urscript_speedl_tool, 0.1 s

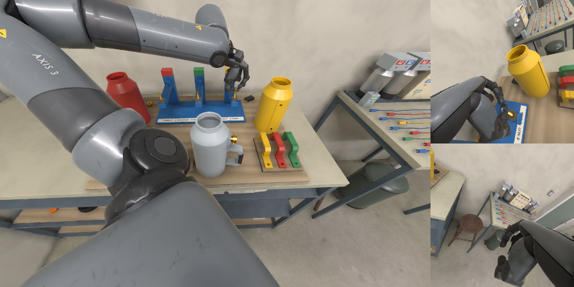R 637 197 -33, 0 100 -1, 48 0 88, 7, tips 17 30 107, 25 63 109, 6 44 75, -13 40 66. L 74 286 504, 0 100 0, -69 0 -73, 8, tips 17 -28 108, 25 -61 109, 6 -44 65, -13 -42 58. Base. Head 53 50. Camera 478, 0 76 64, 100 0 0

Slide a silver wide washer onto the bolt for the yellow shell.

speedl(in_tool([0.000, 0.000, 0.000, 0.00, 0.00, 0.00]), a=5) # right
rq_move(237) # right
set_thumb([0.000, 0.000, 0.000]) # right
set_index([0.000, 0.000, 0.000]) # right
set_middle([0.000, 0.000, 0.000]) # right
set_ring([0.000, 0.000, 0.000]) # right
speedl(in_tool([-0.002, 0.003, 0.036, 0.00, 0.00, 0.00]), a=5) # left
rq_move(255) # left
set_thumb([0.000, 0.000, 0.000]) # left
set_index([0.000, 0.000, 0.000]) # left
set_middle([0.000, 0.000, 0.000]) # left
set_ring([0.000, 0.000, 0.000]) # left
set_base([0.000, 0.000, 0.00])
set_head([0.00, 0.00])
